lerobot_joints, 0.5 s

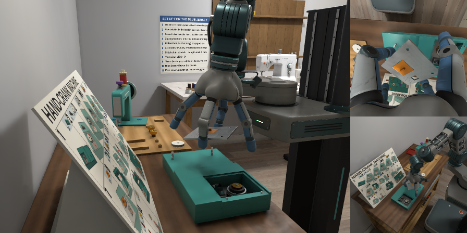R joints 25 -91 22 106 13 53 6, 409 244 115, 11 -9 -99, 65 76 1, 90, tips 0 -55 157, 98 0 156, 0 54 157, -98 0 155. Torso joints 580. Base. Camera 657 812 324, -26 -93 -26, -96 27 0
{"j1.pos": 25.5, "j2.pos": -91.2, "j3.pos": 22.1, "j4.pos": 106.0, "j5.pos": 12.9, "j6.pos": 53.2, "j7.pos": 6.1, "grip.pos": 56, "thumb_x.pos": 0.0, "thumb_y.pos": -54.9, "thumb_z.pos": 157.0, "index_x.pos": 98.3, "index_y.pos": 0.0, "index_z.pos": 155.8, "middle_x.pos": 0.0, "middle_y.pos": 54.2, "middle_z.pos": 157.2, "ring_x.pos": -97.7, "ring_y.pos": 0.0, "ring_z.pos": 155.1, "t1.pos": 580.2, "forward.pos": 0.0, "left.pos": 0.0, "turn_left.pos": 0.0}

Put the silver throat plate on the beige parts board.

{"j1.pos": 36.7, "j2.pos": -92.9, "j3.pos": 11.7, "j4.pos": 120.5, "j5.pos": 9.7, "j6.pos": 43.4, "j7.pos": -36.4, "grip.pos": 47, "thumb_x.pos": 0.0, "thumb_y.pos": -48.3, "thumb_z.pos": 156.3, "index_x.pos": 98.0, "index_y.pos": 0.0, "index_z.pos": 155.9, "middle_x.pos": 0.0, "middle_y.pos": 43.5, "middle_z.pos": 155.6, "ring_x.pos": -97.8, "ring_y.pos": 0.0, "ring_z.pos": 155.1, "t1.pos": 580.3, "forward.pos": 0.0, "left.pos": 0.0, "turn_left.pos": 0.0}
